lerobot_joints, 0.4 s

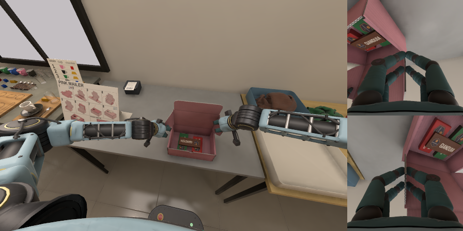R joints 99 47 -116 114 60 -54 -31, 524 -148 993, 47 12 -87, -34 94 -6, 0, tips 18 -6 129, 19 7 130, -19 6 130, -19 -6 130. L joints 61 55 -90 123 27 -58 -32, 489 132 949, 61 -20 -77, 40 91 8, 0, tips 19 7 130, 19 -6 130, -19 -8 131, -19 7 131. Torso joints 785. Base. Camera 130 14 1482, 65 12 -75, 19 -98 0
{"right_j1.pos": 99.2, "right_j2.pos": 47.4, "right_j3.pos": -116.4, "right_j4.pos": 113.9, "right_j5.pos": 59.6, "right_j6.pos": -53.9, "right_j7.pos": -31.5, "right_grip.pos": 0, "right_thumb_x.pos": 18.4, "right_thumb_y.pos": -5.5, "right_thumb_z.pos": 129.3, "right_index_x.pos": 18.6, "right_index_y.pos": 6.6, "right_index_z.pos": 129.6, "right_middle_x.pos": -18.6, "right_middle_y.pos": 5.9, "right_middle_z.pos": 129.8, "right_ring_x.pos": -18.6, "right_ring_y.pos": -6.3, "right_ring_z.pos": 130.3, "left_j1.pos": 61.4, "left_j2.pos": 55.5, "left_j3.pos": -89.9, "left_j4.pos": 122.7, "left_j5.pos": 27.0, "left_j6.pos": -57.8, "left_j7.pos": -31.6, "left_grip.pos": 0, "left_thumb_x.pos": 18.8, "left_thumb_y.pos": 7.4, "left_thumb_z.pos": 130.2, "left_index_x.pos": 18.6, "left_index_y.pos": -5.8, "left_index_z.pos": 130.5, "left_middle_x.pos": -18.6, "left_middle_y.pos": -8.2, "left_middle_z.pos": 130.6, "left_ring_x.pos": -18.6, "left_ring_y.pos": 7.1, "left_ring_z.pos": 131.3, "t1.pos": 784.7, "forward.pos": 0.0, "left.pos": 0.0, "turn_left.pos": 0.0}

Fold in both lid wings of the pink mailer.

{"right_j1.pos": 96.7, "right_j2.pos": 42.6, "right_j3.pos": -114.1, "right_j4.pos": 114.7, "right_j5.pos": 53.8, "right_j6.pos": -62.0, "right_j7.pos": -9.8, "right_grip.pos": 0, "right_thumb_x.pos": 18.4, "right_thumb_y.pos": 20.5, "right_thumb_z.pos": 112.1, "right_index_x.pos": 18.6, "right_index_y.pos": -30.0, "right_index_z.pos": 98.7, "right_middle_x.pos": -18.6, "right_middle_y.pos": -31.6, "right_middle_z.pos": 97.7, "right_ring_x.pos": -18.6, "right_ring_y.pos": 31.7, "right_ring_z.pos": 98.3, "left_j1.pos": 56.0, "left_j2.pos": 43.3, "left_j3.pos": -87.2, "left_j4.pos": 121.4, "left_j5.pos": 16.9, "left_j6.pos": -77.1, "left_j7.pos": -9.6, "left_grip.pos": 0, "left_thumb_x.pos": 18.8, "left_thumb_y.pos": 6.1, "left_thumb_z.pos": 130.0, "left_index_x.pos": 18.6, "left_index_y.pos": -2.6, "left_index_z.pos": 129.0, "left_middle_x.pos": -18.6, "left_middle_y.pos": -3.9, "left_middle_z.pos": 129.0, "left_ring_x.pos": -18.6, "left_ring_y.pos": 1.3, "left_ring_z.pos": 129.0, "t1.pos": 784.2, "forward.pos": 0.0, "left.pos": 0.1, "turn_left.pos": 0.0}
